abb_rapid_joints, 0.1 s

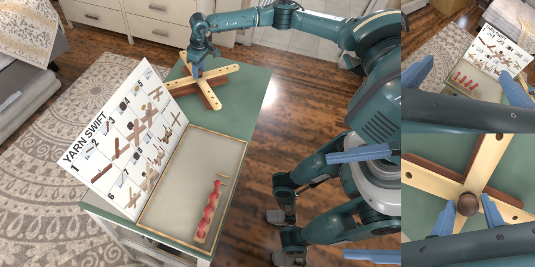R joints 74 49 -76 64 -100 88 -140, 555 -395 89, -1 0 -100, 44 90 -1, 42. L joints 40 90 21 141 -86 87 62, 335 298 463, 86 -9 -50, 1 -98 20, 110. Torso joints 445. Base. Camera 523 434 777, 1 -60 -80, -100 -5 2
T_ROB_R: MoveAbsJ [74.4,48.8,-76.4,64.1,-99.8,87.6,-139.6], vmax, fine, tool0;
T_ROB_R: g_MoveTo 42.2;
T_ROB_L: MoveAbsJ [40.3,89.8,21.3,141.4,-85.6,87.0,61.9], vmax, fine, tool0;
T_ROB_L: g_MoveTo 110.0;
Set_torso [445.3];
Set_base [0.0,0.0,0.0];

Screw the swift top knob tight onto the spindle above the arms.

T_ROB_R: MoveAbsJ [74.7,48.8,-77.1,64.0,-99.5,87.4,-159.9], vmax, fine, tool0;
T_ROB_R: g_MoveTo 2.2;
